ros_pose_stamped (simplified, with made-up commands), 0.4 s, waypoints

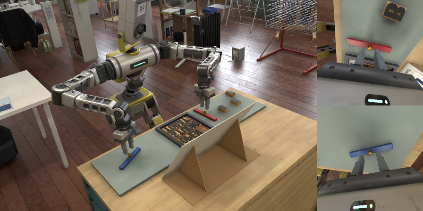R 446 -321 77, 0 0 -100, 40 -91 0, 36. L 430 179 77, 0 1 -100, 100 4 0, 27. Base. Camera 1405 -774 904, -71 48 -51, 60 79 -10
right_pose: {position: {x: 0.4461, y: -0.3206, z: 0.0766}, orientation: {x: -0.979, y: -0.206, z: -0.002, w: 0.001}}
right_gripper: {position: 0.0357}
left_pose: {position: {x: 0.4298, y: 0.1788, z: 0.0769}, orientation: {x: -0.692, y: -0.722, z: -0.003, w: 0.003}}
left_gripper: {position: 0.0267}
base: {forward: 0.0000, left: 0.0000, turn_left: 0.000}

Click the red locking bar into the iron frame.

right_pose: {position: {x: 0.4465, y: -0.3221, z: 0.0766}, orientation: {x: -0.979, y: -0.206, z: -0.002, w: -0.002}}
left_pose: {position: {x: 0.4299, y: 0.1785, z: 0.0743}, orientation: {x: -0.692, y: -0.722, z: -0.001, w: 0.002}}
base: {forward: 0.0002, left: 0.0000, turn_left: 0.000}
